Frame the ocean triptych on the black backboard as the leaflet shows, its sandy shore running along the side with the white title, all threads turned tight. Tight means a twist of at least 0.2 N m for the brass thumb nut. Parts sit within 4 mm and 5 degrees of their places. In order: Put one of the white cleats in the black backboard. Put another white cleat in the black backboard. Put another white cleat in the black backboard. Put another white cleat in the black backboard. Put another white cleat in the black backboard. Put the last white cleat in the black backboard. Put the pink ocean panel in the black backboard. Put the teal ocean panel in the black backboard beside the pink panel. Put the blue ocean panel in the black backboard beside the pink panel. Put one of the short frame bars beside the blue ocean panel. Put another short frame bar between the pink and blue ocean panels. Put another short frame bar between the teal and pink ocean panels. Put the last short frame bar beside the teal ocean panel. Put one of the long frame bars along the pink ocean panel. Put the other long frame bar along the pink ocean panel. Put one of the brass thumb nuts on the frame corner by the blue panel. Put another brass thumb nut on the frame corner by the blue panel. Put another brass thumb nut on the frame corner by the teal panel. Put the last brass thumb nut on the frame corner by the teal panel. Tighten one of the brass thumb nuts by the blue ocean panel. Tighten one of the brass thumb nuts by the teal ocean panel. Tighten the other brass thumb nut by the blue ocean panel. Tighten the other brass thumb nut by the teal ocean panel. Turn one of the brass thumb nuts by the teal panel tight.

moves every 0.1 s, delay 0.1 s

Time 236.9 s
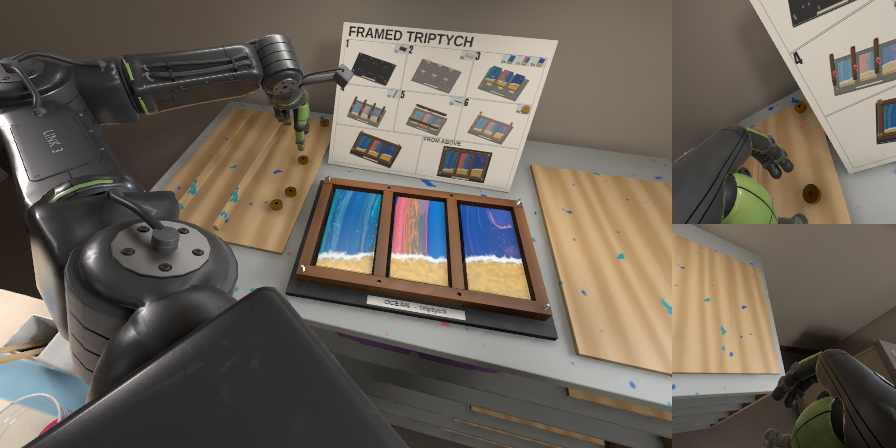C550 R623573251500600500576500565029t515525624i524568626m506569625r490540566l479539560e610547162 L479604401500600500505500400043t515483624i523426625m506425625r490460566l479461560e414550337 E549550

L498515501t500495499i500503499m500503499r500500499l500500499
Lt500490498i500506499m500505498r500500497l501500497
L500499499t500498500i500501500m500501500r500499500l500500499
Lt500502501i500498501m501498501r500500501l500500501
L500499499
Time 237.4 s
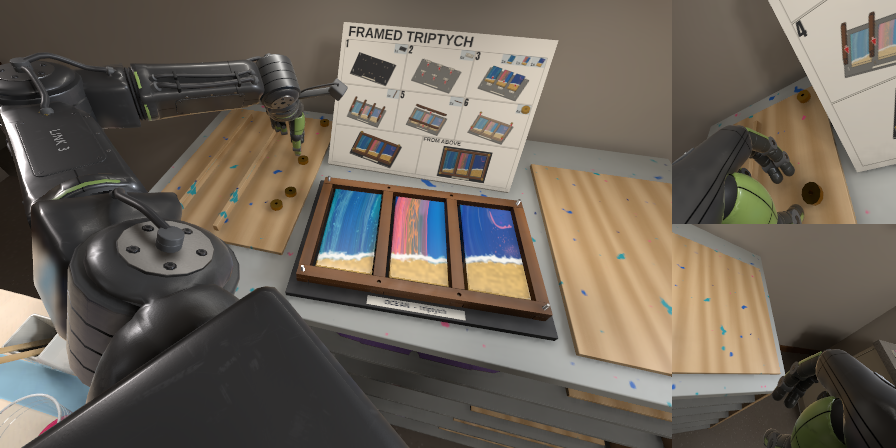C550 R623573251500600500576500565029t515525624i524568626m506569625r490540566l479539560e610547162 L476611403500600500509500400028t515474623i523431625m506431624r490460564l479461558e414550337 E549550

hold
hold
L501501499500499500500
L502503499500498500500
L503504499
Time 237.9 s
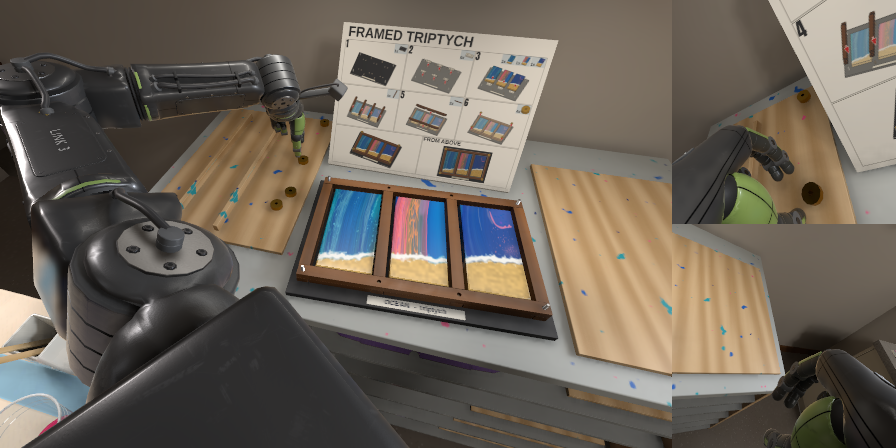C550 R623573251500600500576500565029t515525624i524568626m506569625r490540566l479539560e610547162 L477611403500600500509500400036t515478625i523428626m507428625r490460566l478461560e414551337 E549550

L502504500500498500500
L502504500
L502504499500499500500
L502504499500499500500
L501505499
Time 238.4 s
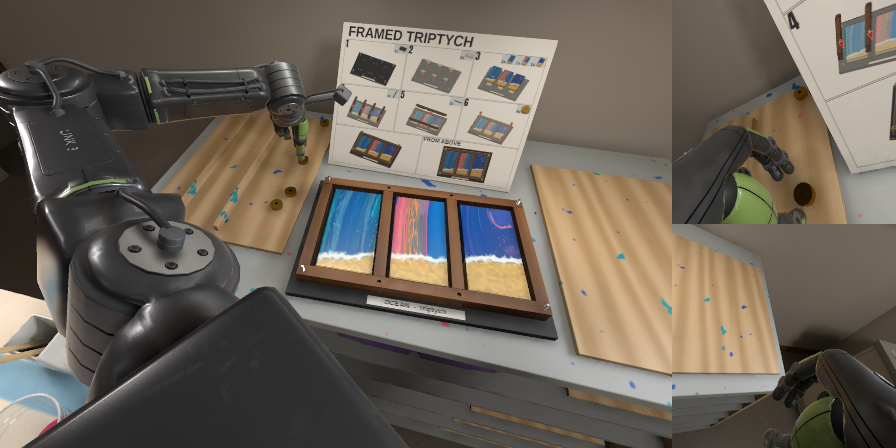C550 R623573251500600500576500565029t515525624i524568626m506569625r490540566l479539560e610547162 L478614403500600500512500401036t515478625i523428626m507428625r490460566l478461560e416552339 E549550

L500505499501499500500
L500504500
L501504499500499500500
L501504499
L501504499
